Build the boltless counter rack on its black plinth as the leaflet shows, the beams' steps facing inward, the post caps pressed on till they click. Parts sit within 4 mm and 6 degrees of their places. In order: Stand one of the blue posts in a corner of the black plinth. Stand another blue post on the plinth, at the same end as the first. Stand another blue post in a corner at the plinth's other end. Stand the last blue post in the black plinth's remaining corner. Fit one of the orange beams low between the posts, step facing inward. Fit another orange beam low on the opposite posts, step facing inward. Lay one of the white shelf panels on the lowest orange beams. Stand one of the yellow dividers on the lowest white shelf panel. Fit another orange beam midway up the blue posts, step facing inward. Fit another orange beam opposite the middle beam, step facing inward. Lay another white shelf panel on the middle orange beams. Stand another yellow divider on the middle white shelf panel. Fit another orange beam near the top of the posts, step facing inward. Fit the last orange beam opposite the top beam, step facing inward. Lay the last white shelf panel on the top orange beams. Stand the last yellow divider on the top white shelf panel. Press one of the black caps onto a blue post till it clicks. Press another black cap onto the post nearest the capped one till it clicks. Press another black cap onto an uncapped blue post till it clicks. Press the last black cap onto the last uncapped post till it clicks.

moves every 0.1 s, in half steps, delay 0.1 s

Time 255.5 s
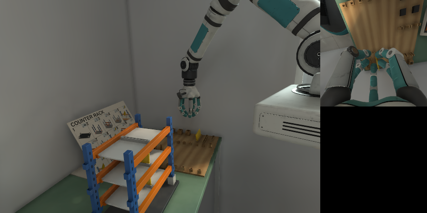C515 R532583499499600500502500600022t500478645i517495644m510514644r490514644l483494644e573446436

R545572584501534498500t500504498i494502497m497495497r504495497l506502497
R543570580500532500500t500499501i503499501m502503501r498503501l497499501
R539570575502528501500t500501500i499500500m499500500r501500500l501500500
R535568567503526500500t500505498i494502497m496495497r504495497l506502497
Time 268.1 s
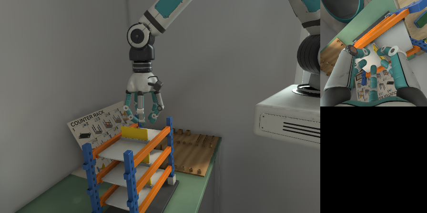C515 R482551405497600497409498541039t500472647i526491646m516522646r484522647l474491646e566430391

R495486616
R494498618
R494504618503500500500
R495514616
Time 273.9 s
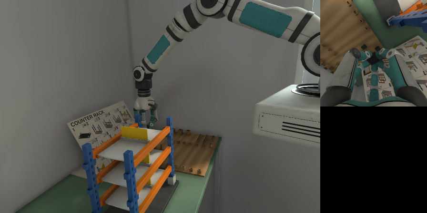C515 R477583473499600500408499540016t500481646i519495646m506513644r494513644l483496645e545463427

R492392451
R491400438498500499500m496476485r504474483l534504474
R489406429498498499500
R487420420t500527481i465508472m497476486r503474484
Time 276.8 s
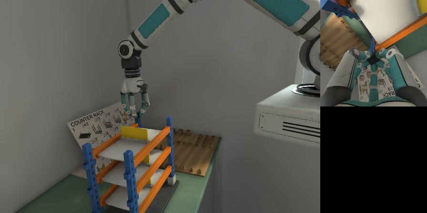C515 R471561445502600499408502540016t500480646i519495646m507512644r493512645l483495645e550446410

R506520499i464505472m504479490r497477489l535501474
R506524499t500525484i468510476m484476478r517475476l532510475
R506528499
R503498500500500500500
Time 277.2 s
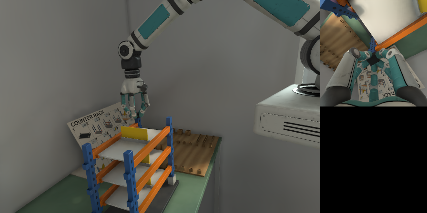C515 R470561445502600499408502540016t500481645i519495645m506513644r494512644l483496645e549447410

hold
hold
hold
hold
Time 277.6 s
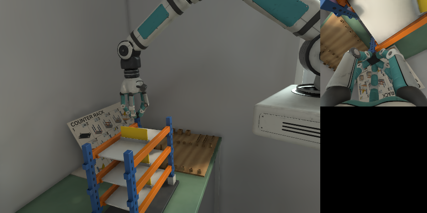C515 R470561445502600499408502540016t500481645i519496645m506513644r495513644l483497645e549447410

R506500499
hold
Rt500519489i474507483m489481485r512480484l525506483
R506498499498498499500t500507497i491503496m496493496r504492496l509502496
Rt500499500i500500501m500500501r500500501l500500501
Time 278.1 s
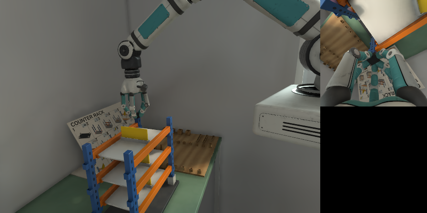C515 R470561445502600499408502540016t500481645i519496645m506513644r495513644l483497645e550446410

R503498500500500500500i501500500m500501500r500501500l499500500
Rt500500499m500500499r500500499
Rt500500499i500500499m500500499r500500499l500500499
Rt500498499i502499499m501502499r499502499l498499499
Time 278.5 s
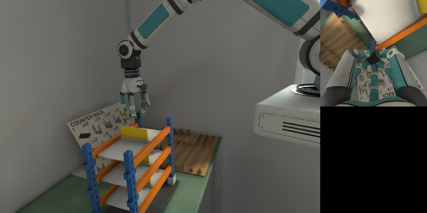C515 R471561444503600499408503539020t500478646i521495646m507515645r493515645l481496646e549447410

Rt500494500i505498500m505505501r495506501l494497500
Rt500493500i506497500m507506501r493506501l492496500
Rt500496501i503497501m507505502r493505502l494497501
Rt500500501m505504502r495503501l498498501
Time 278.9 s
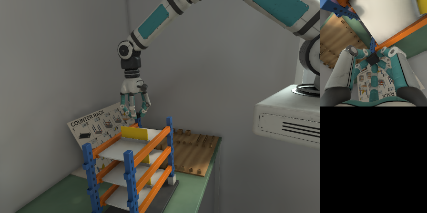C515 R471561444503600499408503539033t500472646i526493646m512519645r488519645l475493646e549446410

Rt500501501r497502501l500499501
R504496501
R504490501
R503480500m501500500
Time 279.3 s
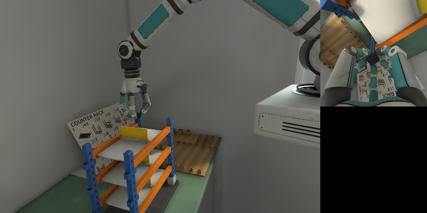C515 R471561444503600499408503539038t500473647i526492647m515522647r485522646l474492647e550446410

R503470500
R508464503
R536458519
R565466537
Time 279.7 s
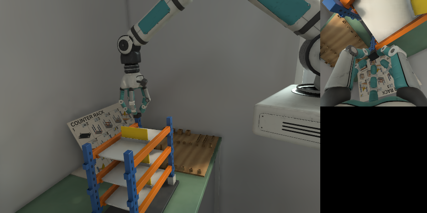C515 R471555445503600499408503539038t500473647i526492647m516522647r484522647l474492647e552444409

R566510555
R549562567502500501500
R528592569
R513600565
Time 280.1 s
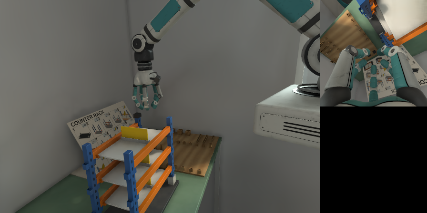C515 R484561458502600499408502539039t500473647i526491647m516522647r484522647l474492647e555444416

R509602562
R505602559500500503500
R503600560
R501600558
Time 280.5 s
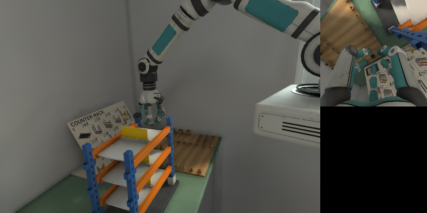C515 R485584472502600498408502539039t500473647i526491647m516522647r484522647l474492647e548460428

R499600554503500502500
R500598553
R500594550
R500588543
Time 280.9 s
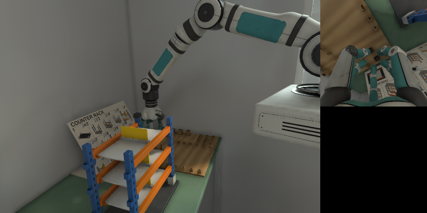C515 R484604483501600499408501539039t500473647i526491647m516522647r484522647l474492647e544475435

R500572530
R501552518
R502526507
R503506502
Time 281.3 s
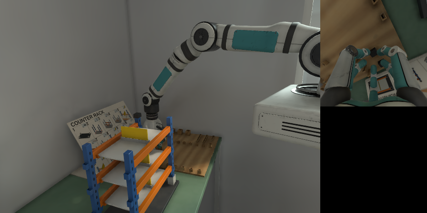C515 R484620490501600499408501539039t500473647i526491647m516522647r484522647l474492647e542491440

hold
R503498500
R503502500
R500516500
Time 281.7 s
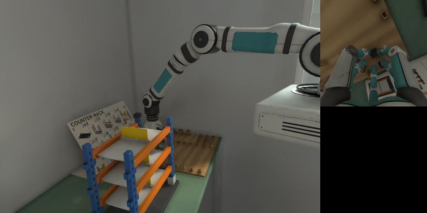C515 R484622490501600500408501539039t500473647i526491647m516522647r484522647l474492647e542492440

R500532500500502503500
R500542500
R502538501
R503522500
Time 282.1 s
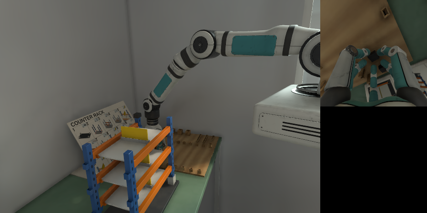C515 R483628490500600500408500540039t500473647i526491647m516522647r484522647l474492647e542498441

hold
R503498500
hold
Rt500502500i498501500m499499500r501499500l502501500
Rt500505500i495502500m497496500r503496500l505502500
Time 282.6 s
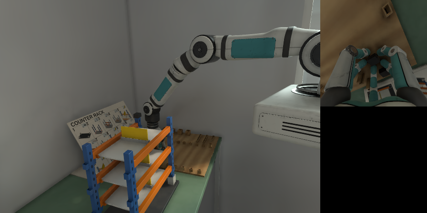C515 R483631490500600500408500540039t500473647i526491647m516522647r484522647l474492647e542501441

Rt500505500
Rt500505500i495502500m497496500r503496500l505502500
Rt500505500i495502500m497496500r503496500l505501500
Rt500505500i495501500m497496500r503496500l505501500
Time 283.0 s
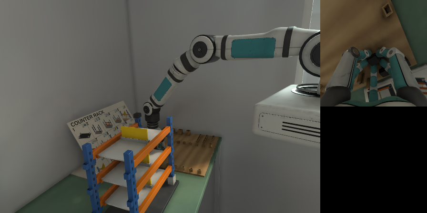C515 R483631490500600500408500540029t500478647i521493647m514518647r487518647l479493647e542501441

Rt500505500i499500500m497496500r503495500l501500500
Rt500505497i492502496m496494496r504494496l508502496
Rt500514491i479507487m488483487r512483487l521507487
Rt500523484i468510476m481474476r519474476l532510476
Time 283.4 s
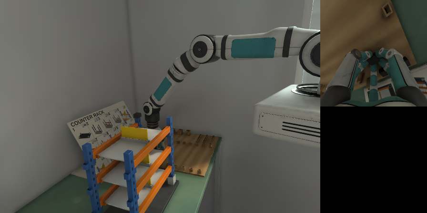C515 R483631491500600500408500540023t500481648i520494647m512516647r489516648l480494647e542501441

Rt500525483i465511473m482473476r518472475l534511473
Rm488474480r512473479l534510474
Rr511473480
Rm489473481
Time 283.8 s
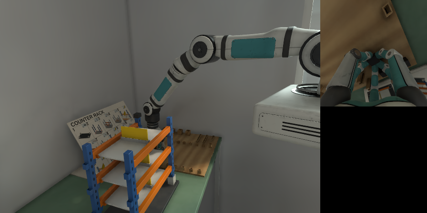C515 R483631490500600500408500540017t500482646i518495646m506515644r494515644l482495646e542501441

Rm490473481r510472480l534509475
R503494500
R503478500
R504456498m492472481r509472480
R506428489
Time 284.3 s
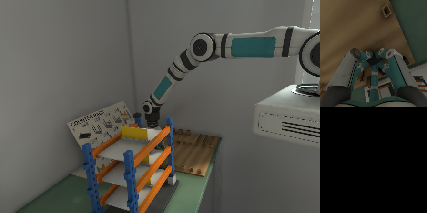C515 R483628490500600500408500540017t500482646i518495646m506514644r494514644l482495646e542499441

R510406477t500526483i466507474m493474482r508473481
R515398461t500527482i466504475m493475483r507475483l534505475
R520398447
R523402437500500497500m494476484l535504475
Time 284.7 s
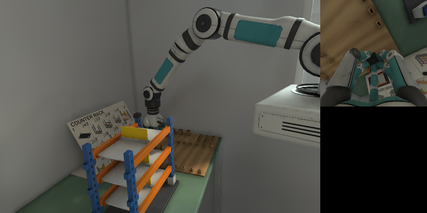C515 R486606482499600500408499540016t500480646i518499645m506512644r494512644l482497645e545473435

R525404434i465503474m495476484r506476483
R526408429
R525408426
R527410428497500498500t500528481m496476485r505476484l535505473
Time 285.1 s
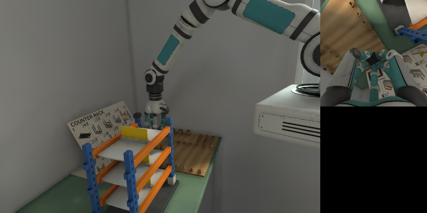C515 R491585467500600501408500540016t500480646i518498645m506512644r494512644l482496646e552452423

R527410428
R525410426i465503474m497476485r504477485
R525410426i464503473m497477486r504477486
R525414426
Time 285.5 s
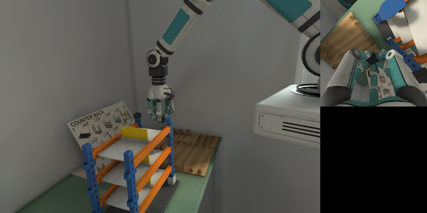C515 R496568452501600500408501540016t500480647i517497645m507512644r493512644l482496646e560440414

R527420428498500496500m498478487
R525432426r503478487l536503473
R524448428
R520484447
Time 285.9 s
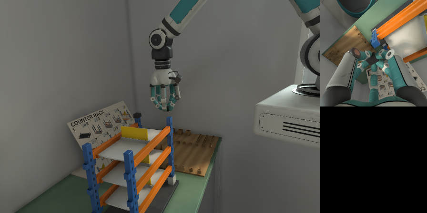C515 R501552436502600500408502540016t500480647i517496645m508512644r493512644l481497646e572429402

R512518471t500529480i464503473m498479488r502478488l537502473
R506522489
Rm498480489r501478489
hold
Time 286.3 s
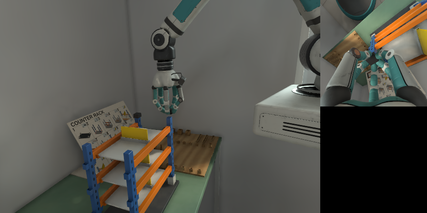C515 R503554430503600499408503540016t500480647i517496645m508511644r494512644l481496646e574427399

Rr500478489l538501472
hold
Ri465503474m498481490r500478488l538500472
R502500501
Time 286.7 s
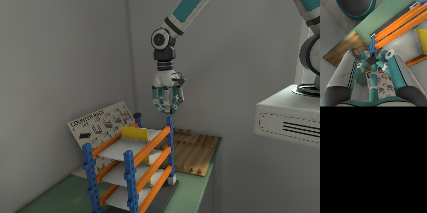C515 R503554430502600499408503540017t500480647i517496645m509511644r493512645l481496646e574427399

R502506501
R502510501500502500500
R502508501t500530479i465502474m498482490r500479488l538500471
R502508501499502502500
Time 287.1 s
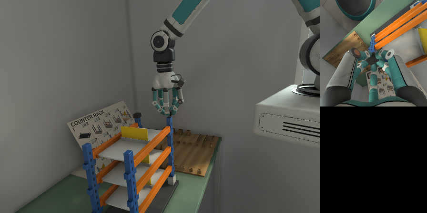C515 R503556430503600499409503540017t500479647i517496645m509511645r492512645l481495646e573428399

R502510501499502502500
R503510502i465501474m498483491r499480489
R504508501
R503508500i464501473m499484492r499481490
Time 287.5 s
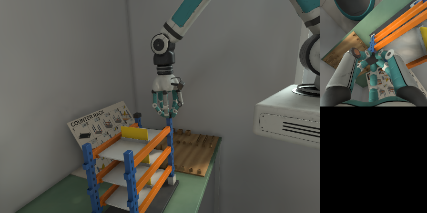C515 R502559431502600498409503541017t500479647i516496645m509511644r492511645l481494646e571429400

R503510500
R503510500t500531478l540500470
R504510501
R504510501
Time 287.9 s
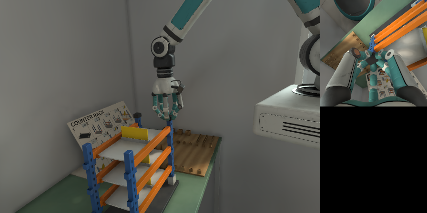C515 R502561430502600499409502541017t500479647i516495645m509511644r492511645l481494646e570429401

R504512501i465501474
R504516498
R504520498
R504524501t500527483i469509476m482477478r517477477l535510474
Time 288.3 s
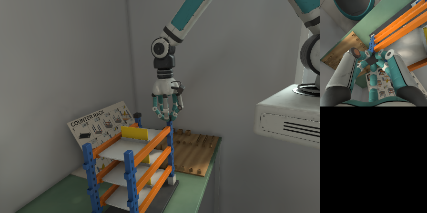C515 R502561430502600499409502541017t500479646i516496645m509511644r492511644l481494646e569430401

R502500501
R504498501
hold
hold
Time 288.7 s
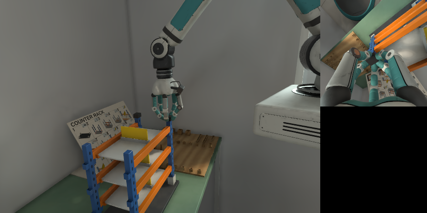C515 R502561430503600499409503541016t500480646i516497645m507512644r494512644l480497646e569430401

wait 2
Rt500518490i478505486m489483487r510483487l525505485
R506498499t500504498i494501497m497496497r503496497l506501497
Rt500499500i501500500m500501500r500501500l500500501
Rl499500500
Rt500499500m500500499r500500499
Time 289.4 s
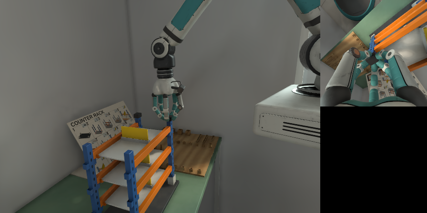C515 R502561430502600499409503541019t500478647i518497646m508513644r493513645l479496647e570429401

Ri500500499m500500499r499500499l500500499
Rt500497499i503499499m502502499r498502499l497499499
Rt500494499i507496500m506507501r493507501l495496499
Rt500494500i509495501m508508502r491508502l495495500
Rt500497501i506496502m506506503l497496501
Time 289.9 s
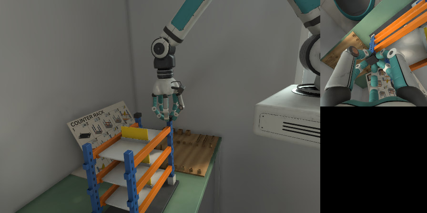C515 R502561430502600499409503541029t500473646i522495645m511517644r490518644l475494646e570429401

Rt500500501i502498502r496503502l499498501
R503496500t500501500i500499501
R503490500
R503482500
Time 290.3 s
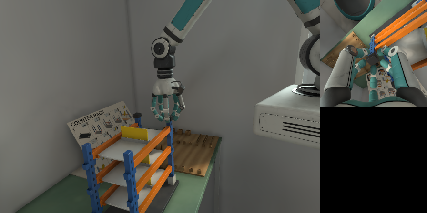C515 R502561430502600499409503541039t500472647i526492647m516522647r484522647l473491647e570429401

R503472500
R504464505
R503458535
R503460570
